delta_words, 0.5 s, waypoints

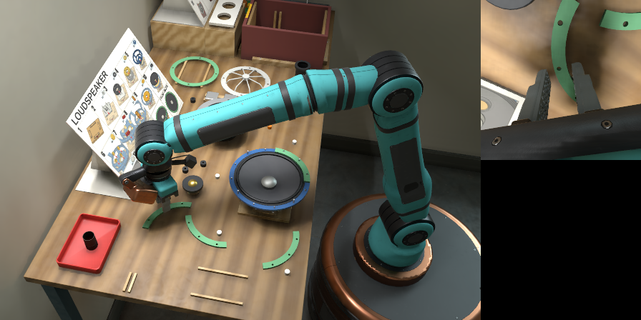R -178 996 764, 0 100 0, 56 0 -83, 26. Base. Camera 1848, 2 73 68, 100 -3 0

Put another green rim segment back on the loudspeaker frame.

R left 1 down 15 near 1 tipaway 0 B500500500
